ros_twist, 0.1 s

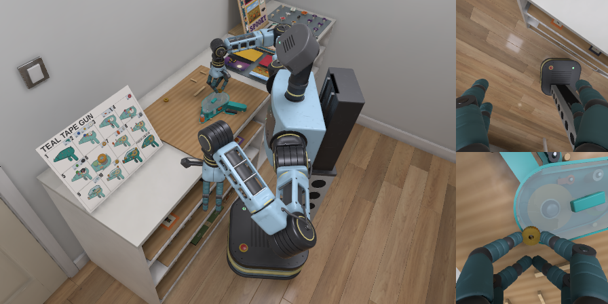R 336 -433 68, 0 0 -100, 75 66 0, 19, tips 18 -18 131, 19 17 131, -19 7 128, -19 -7 128. L 302 329 274, 0 0 -100, 0 -100 0, 112, tips 19 66 131, 19 -66 131, -19 -66 131, -19 66 131. Base. Camera 278 882 1064, -1 -66 -75, -100 -5 6

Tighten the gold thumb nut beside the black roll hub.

right_twist: {linear: {x: 0.000, y: 0.000, z: 0.000}, angular: {x: 0.00, y: 0.00, z: 0.00}}
right_gripper: {position: 0.025}
right_thumb: {thumb_x: 0.000, thumb_y: -0.020, thumb_z: -0.003}
right_index: {index_x: 0.000, index_y: 0.020, index_z: 0.001}
right_middle: {middle_x: 0.000, middle_y: 0.022, middle_z: 0.001}
right_ring: {ring_x: 0.000, ring_y: -0.021, ring_z: 0.001}
left_twist: {linear: {x: 0.003, y: 0.001, z: -0.001}, angular: {x: 0.00, y: 0.00, z: 0.00}}
left_gripper: {position: 0.112}
left_thumb: {thumb_x: 0.000, thumb_y: 0.000, thumb_z: 0.000}
left_index: {index_x: 0.000, index_y: 0.000, index_z: 0.000}
left_middle: {middle_x: 0.000, middle_y: 0.000, middle_z: 0.000}
left_ring: {ring_x: 0.000, ring_y: 0.000, ring_z: 0.000}
cmd_vel: {linear: {x: 0.000, y: 0.000}, angular: {z: 0.00}}
